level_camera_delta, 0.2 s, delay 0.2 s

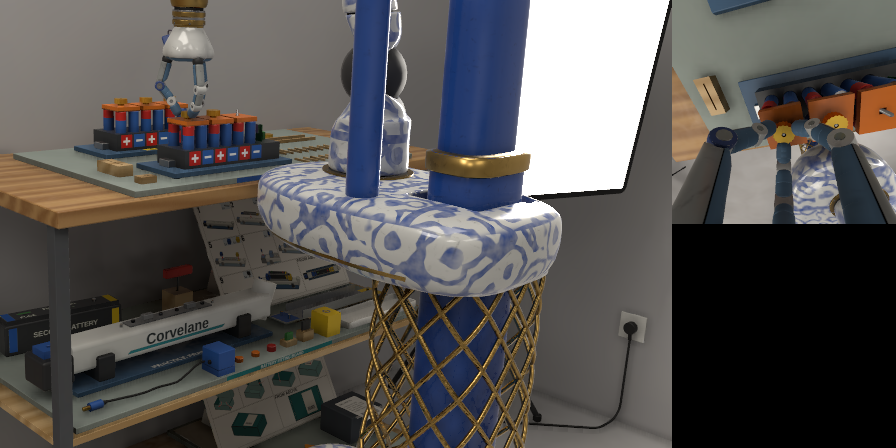R -264 198 1602, 0 100 0, 100 0 9, 21, tips 0 -19 146, 16 9 146, -15 9 146. Base. Camera 1186, 1 24 97, 100 -5 0

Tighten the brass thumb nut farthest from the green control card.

R500499500500522500485t500506498i491493496m508495496 B500500500
